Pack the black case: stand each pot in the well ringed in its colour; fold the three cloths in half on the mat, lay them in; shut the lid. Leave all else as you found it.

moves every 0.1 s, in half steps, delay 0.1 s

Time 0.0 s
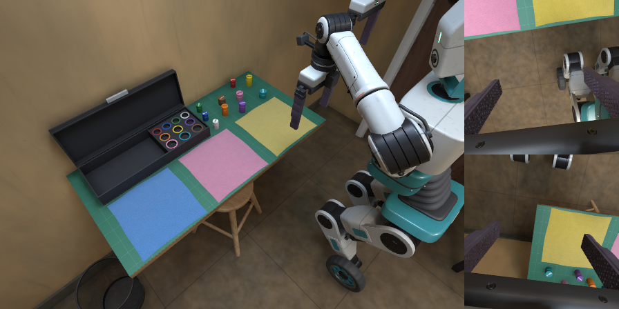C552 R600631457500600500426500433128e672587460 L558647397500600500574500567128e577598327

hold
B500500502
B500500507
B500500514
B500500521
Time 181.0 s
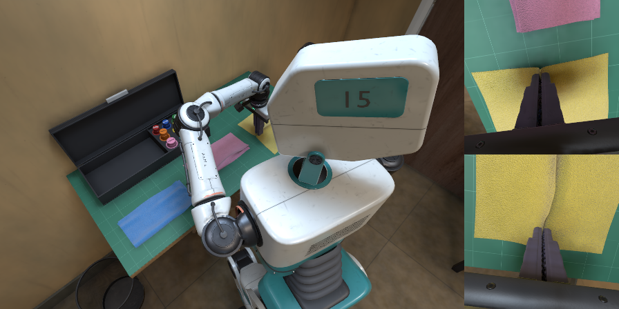C552 R564710472492599494434499575002e631646432 L527710439507599507434499575002e474633378

R491448510502500506500 L491450510505500502500
R486446515502500506500 L486446515504500501500
R484448520504500505500 L482446521505500502500
R479450524503500503500 L479450524505500502500
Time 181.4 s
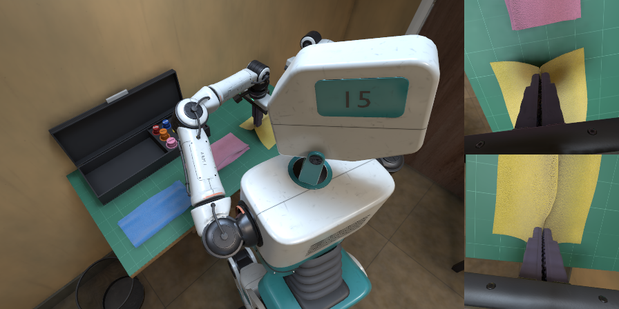C552 R563701474488599495434496575002e630643432 L525701441506599511434496575002e473628376

R476454527503500503500 L477454527505500502500
R471460531505500502500 L472460531506500504500
R469464534505500502500 L470466536
R468472536506500504500 L468472536504500505500
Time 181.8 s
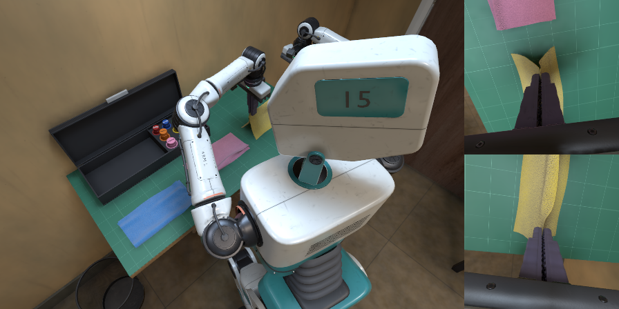C552 R556690481486599498434492575002e623639434 L519690447503599515434491575002e474625375

R467478539506500504500 L467478539504500505500
R467484539506500504500 L467484539506500504500
R468490536 L468492536505500502500
R477496527505500502500 L477496525506500504500
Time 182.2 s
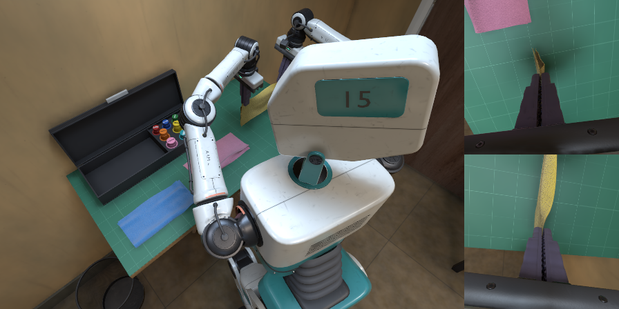C552 R550685488483599501434488574002e613637435 L513685455501599517434488575002e478626377

R490502514506500504500 L489502512
R504514499506500504500e529502499 L502512499504500505500
R511528488504500505500 L511528490504500505500
R516532480504500505500 L519532481506500504500e482488489
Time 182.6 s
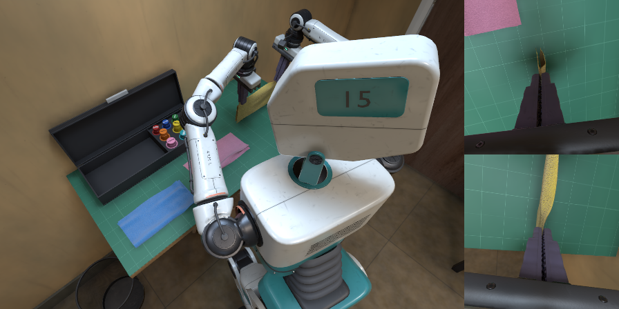C552 R548687491480598504434483574002e611637435 L510687458498598520435483574002e479626377

R525532475504500505500 L523530473505500502500e483482487
R529532469504500505500 L527532468505500502500e483486489
R530536464504500505500 L532536464506500504500
R531540462504500505500 L533540461504500505500
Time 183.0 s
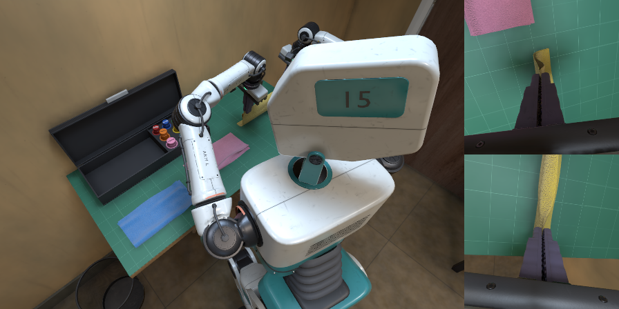C552 R553694485477597508435478573002e625641433 L516694452495597524435478573002e475624375

R535544461504500505500 L533542461503500503500
R533546461504500505500 L534546463505500502500
R532544464506500504500 L532546464506500504500
R529542467 L529542467504500505500
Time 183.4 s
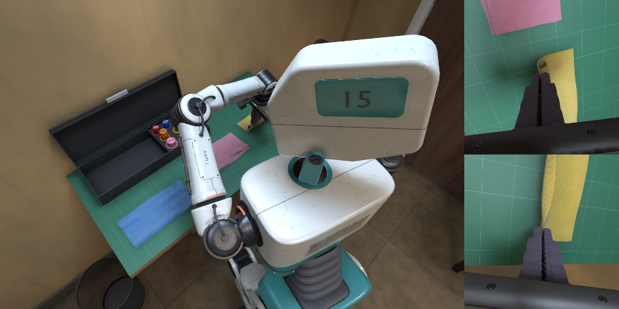C552 R560704477473596512436473572002e639646428 L523704443492596528436473572002e475622374

R526538472503500503500 L526538470503500503500
R520532478 L520532478503500503500
R515524482501500504500 L514524485
R509518490 L509514489
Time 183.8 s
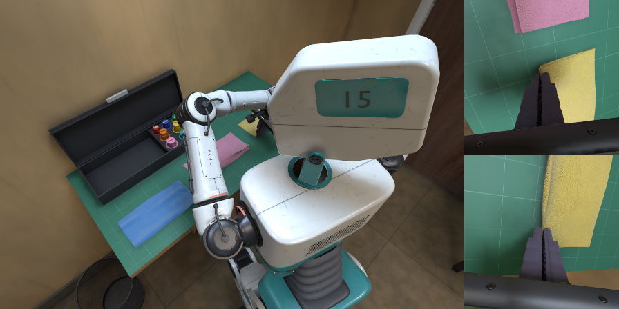C552 R565711471471595514437470572002e649650423 L528712438489594531437469571002e478622375

R506512494 L506510492500500500500
L503506497
hold
hold
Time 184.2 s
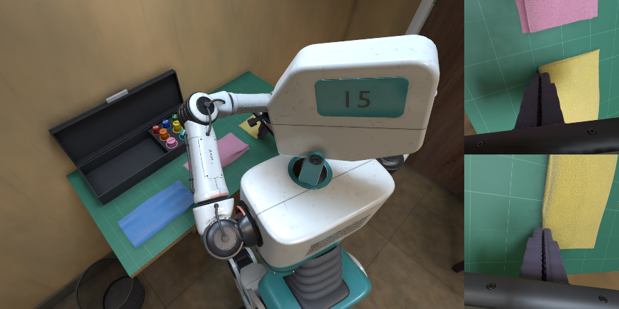C552 R567713470470594514437469572002e651651421 L529713436489594531437469571002e479622375

hold
R500500500502500499538 L500500500500500500538
hold
hold
hold
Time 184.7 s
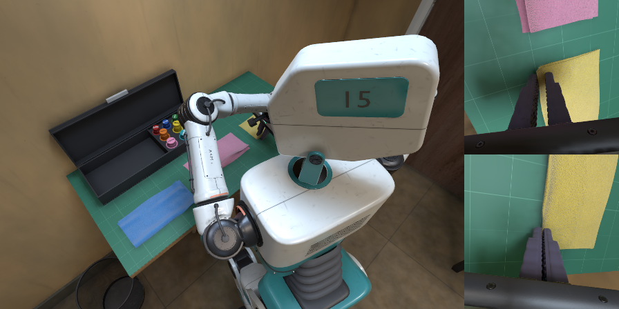C552 R567713470471594515437469571002e651651421 L529713436489594531437469571023e479622375

hold
hold
hold
hold
R503502497497500497500 L505500496497500499500
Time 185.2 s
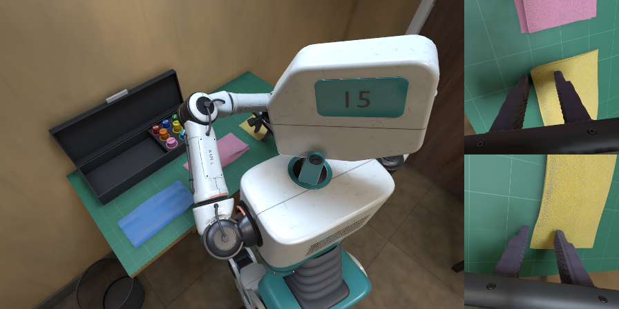C552 R566713470470594515437469571040e651651421 L529713437489594531437469571040e479622375

R506498494492500494500 L508496491494500494500
R506490492489500491500 L506488494490500491500
R504480494488500489500 L504482494488500489500
R503476497487500487500 L501476497485500488500
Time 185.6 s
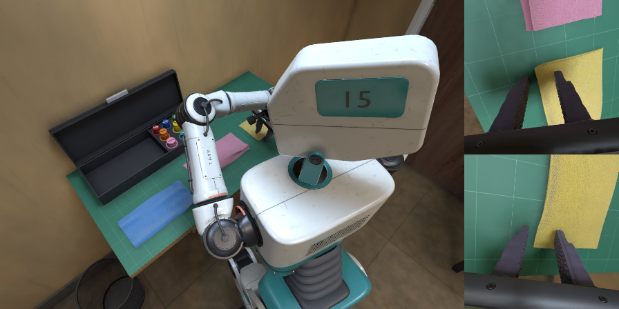C552 R568712468475596509436476573040e649650422 L530711435493596526436476573040e478623375

R499470503487500487500e463474521 L499472503485500486500
R493468504487500487500 L496470506487500487500
R494470506488500489500 L492470507488500489500
R496478506491500492500 L496478506491500492500
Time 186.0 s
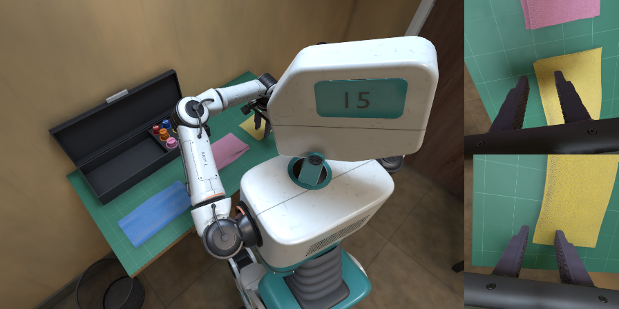C552 R567706469483599501434488574040e641645427 L530706435502599517434488574040e474625375

R497490503 L497492503
hold
hold
R502512499499500498492 L502510499498500501492
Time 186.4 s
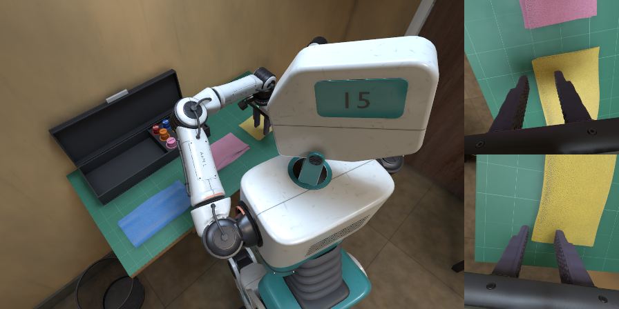C552 R567703470486599497434493575040e637644429 L529703436505599513434493575040e473626375

R506522498 L505522496
R508532497501500496500 L507532496496500501500
R509536495 L509536495496500501500
R507532496501500497500 L507532496496500501500
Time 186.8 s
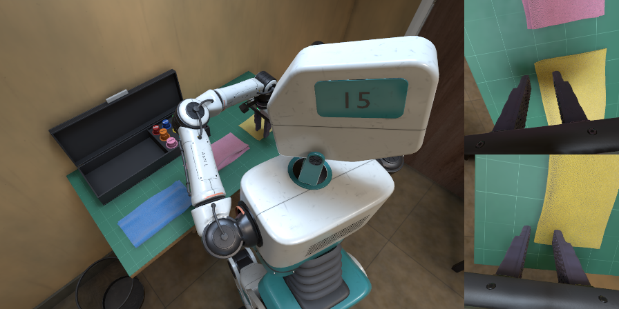C552 R568708469489599497434495575032e637645429 L530708436504599511434495575032e474628376

R506524498501500496500 L503524497
R502518499 L502518499498500501500
R500518500 L502518499
R502516499 L502514499
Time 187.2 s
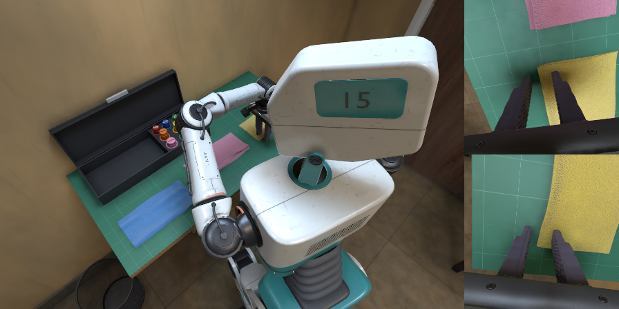C552 R568714469491600497434496575032e638647429 L531714435504600509434496575032e475631378

R500510500 L500510500
R498504501 L498504501
R499504503 L497502503
R497504503 L495502504
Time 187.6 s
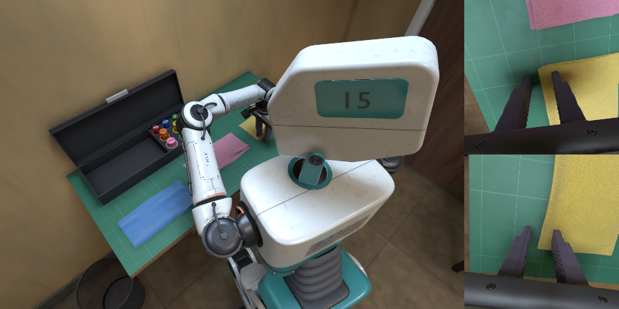C552 R568715469491600498434496575032e638648429 L531715435504600509434496575032e475632378

R496504506 L496502506
hold
hold
hold
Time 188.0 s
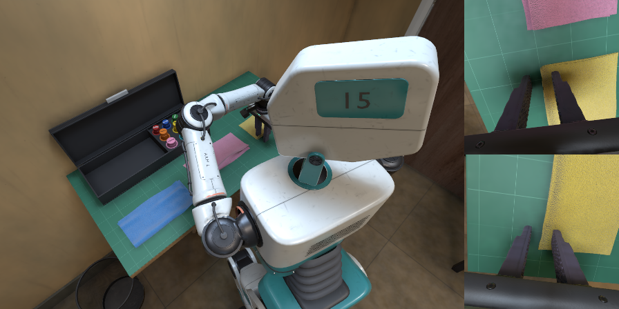C552 R568715469491600497434496575032e637648430 L530715436504600509434496575032e475633378

R498504501500500500496 L498502501500500500496
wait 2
R498502501
R496502501 L501502502500500500496
R496502501500500500496 L499502503
